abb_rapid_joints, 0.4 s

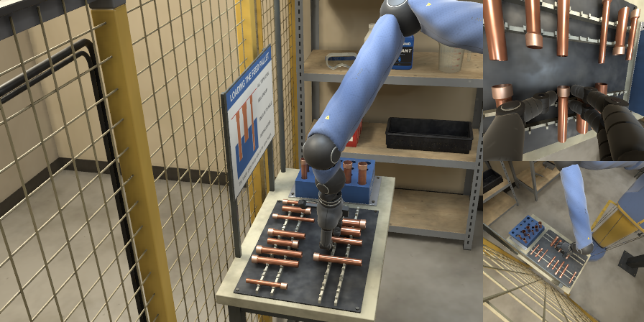R joints 97 19 -130 105 -71 -15 -109, 719 -186 31, 16 -34 -93, 21 -91 36, 22, tips 0 -23 176, 15 22 178, -15 22 178. Torso joints 834. Base. Camera 140 1022 976, 52 -72 -46, -83 -55 -7
MoveAbsJ [96.6,19.3,-130.0,104.5,-70.7,-14.7,-108.9], vmax, fine, tool0;
g_MoveTo 22.5;
Set_thumb [0.0,-23.1,176.3];
Set_index [15.2,21.7,177.7];
Set_middle [-15.2,22.1,178.1];
Set_torso [834.1];
Set_base [0.0,0.0,0.0];

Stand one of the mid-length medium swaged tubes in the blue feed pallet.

g_MoveTo 1.8;
Set_thumb [0.0,-9.6,171.8];
Set_index [15.2,11.1,175.1];
Set_middle [-15.2,9.8,174.6];
